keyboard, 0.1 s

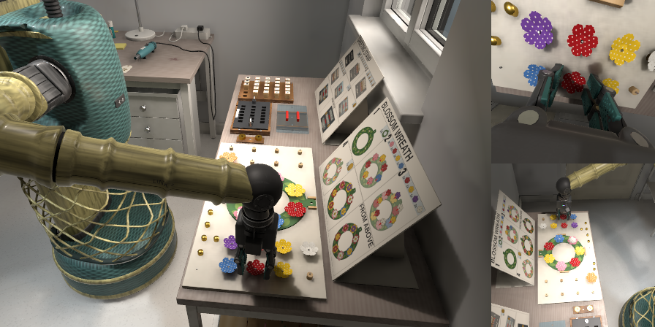R 25 646 465, -1 100 0, 98 1 -19, 46. Camera 694, 0 61 79, 100 0 0

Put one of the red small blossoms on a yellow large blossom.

> x7
